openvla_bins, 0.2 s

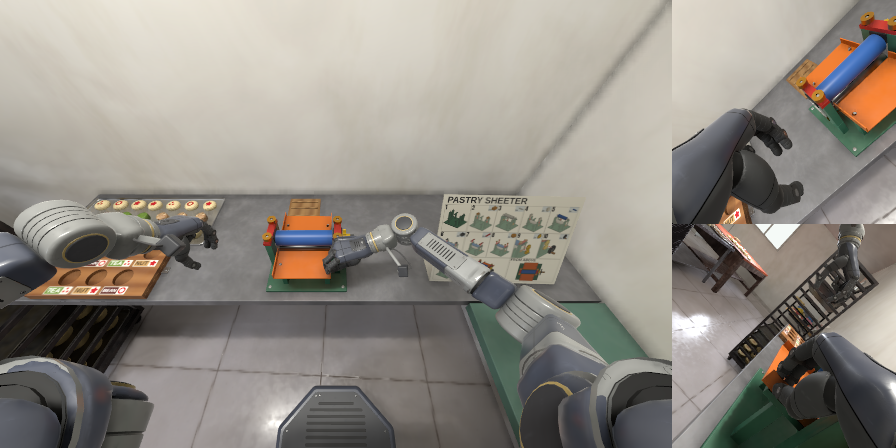R -11 132 657, -50 57 65, -83 -12 -54, 0, tips 17 46 122, 23 59 124, 6 54 126, -10 43 56, -22 42 51. L -303 69 512, 0 67 75, -18 73 -65, 40, tips 15 -19 125, 24 -75 126, 6 -75 125, -10 -40 66, -21 -39 60. Base. Head 0 48. Camera 1530, 0 -67 -75

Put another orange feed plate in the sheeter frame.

128 130 130 128 128 128 0 128 128 128 128 128 128 128 128 128 128 128 128 128 128 128 128 128 128 128 128 128 107 128 128 128 128 128 128 128 128 128 128 128 128 128 128 128 128 128 128 128 128
